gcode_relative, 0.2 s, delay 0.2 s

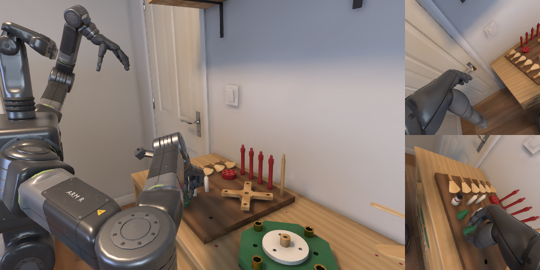R 395 -186 55, 0 0 -100, 76 65 0, 13, tips 15 33 125, 24 62 126, 6 60 126, -10 40 64, -21 39 58. L 330 304 452, 0 0 -100, -100 0 0, 96, tips 15 12 123, 21 -106 124, 4 -106 125, -13 -107 122, -28 -104 102. Base. Camera 113 -785 437, 49 83 -27, 86 -52 -4

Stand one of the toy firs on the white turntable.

T1 G91 G1 X6.0 Y-15.6 Z17.8 A0.0 B0.0 C0.0 S0.0
T1 M100 (thumb) 0.5 -0.9 0.1
T1 M100 (ring) 0.1 -0.3 -1.7
T1 M100 (little) -0.5 0.0 -1.6
T2 G91 G1 X0.0 Y0.4 Z-0.1
